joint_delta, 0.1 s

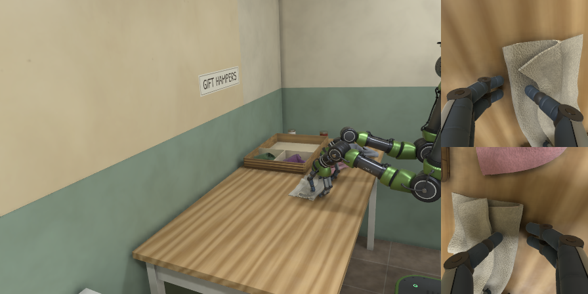R joints -13 6 103 6 -61 172, 579 -95 805, 13 5 -99, -93 -34 -14, 35, tips 0 -26 145, 12 26 147, -12 26 147. L joints -15 6 103 6 -60 171, 578 79 804, 15 -6 -99, 91 -37 16, 31, tips 0 24 146, 12 -24 147, -12 -24 147. Torso joints 568. Base. Camera 225 1556 1500, 47 -83 -29, -88 -47 -8

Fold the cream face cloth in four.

R500498494501508499501t500499501i500500500m500500500 L500500494500507499501t500500500i500500500m500500500
